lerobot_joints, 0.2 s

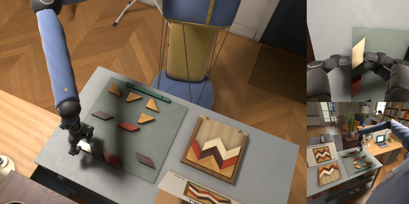R joints 98 45 -124 79 -62 10 -40, 860 -465 55, 1 0 -100, -97 25 -1, 35, tips 0 -30 158, 15 28 160, -15 28 160. Torso joints 810. Camera 1303 -52 1411, -48 -7 -88, -18 98 2
{"j1.pos": 97.9, "j2.pos": 44.6, "j3.pos": -124.2, "j4.pos": 79.5, "j5.pos": -62.1, "j6.pos": 9.5, "j7.pos": -39.5, "grip.pos": 23, "thumb_x.pos": 0.0, "thumb_y.pos": -29.6, "thumb_z.pos": 158.4, "index_x.pos": 15.2, "index_y.pos": 27.9, "index_z.pos": 160.4, "middle_x.pos": -15.2, "middle_y.pos": 28.1, "middle_z.pos": 159.9, "t1.pos": 810.0}

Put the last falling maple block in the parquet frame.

{"j1.pos": 96.9, "j2.pos": 44.4, "j3.pos": -124.2, "j4.pos": 79.0, "j5.pos": -61.4, "j6.pos": 9.2, "j7.pos": -39.6, "grip.pos": 23, "thumb_x.pos": 0.0, "thumb_y.pos": -29.5, "thumb_z.pos": 158.5, "index_x.pos": 15.2, "index_y.pos": 27.5, "index_z.pos": 160.3, "middle_x.pos": -15.2, "middle_y.pos": 28.2, "middle_z.pos": 159.8, "t1.pos": 810.0}
